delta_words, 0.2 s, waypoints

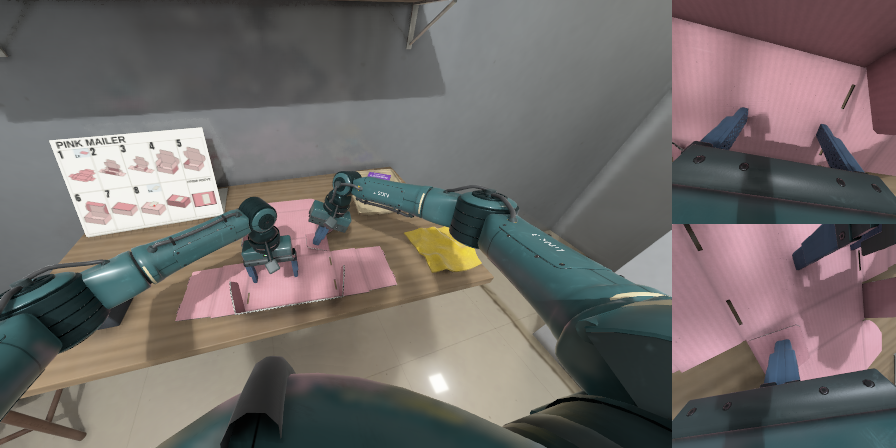R -58 483 480, -42 90 -7, -90 -42 -5, 0. L -164 501 367, 0 100 1, -98 0 -18, 96. Base. Head -14 41. Camera 516, 0 66 75, 100 0 0

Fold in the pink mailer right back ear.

R left 3 down 8 away 2 tipnear 1 cw 1 tipleft 1 open 1 L left 1 down 20 tipaway 0 open 1 B500500500 E500500
